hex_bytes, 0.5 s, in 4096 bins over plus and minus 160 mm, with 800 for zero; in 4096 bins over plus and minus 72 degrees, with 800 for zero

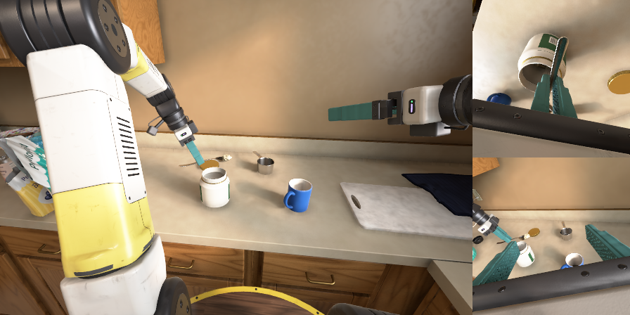R 242 110 415, -32 32 89, 94 0 34, 110. L -129 348 666, 36 92 12, -34 2 94, 8. Camera 518, 0 45 89, 100 0 0

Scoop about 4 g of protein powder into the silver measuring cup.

7FF8037FF80080080000039787B9CC753846627FFF
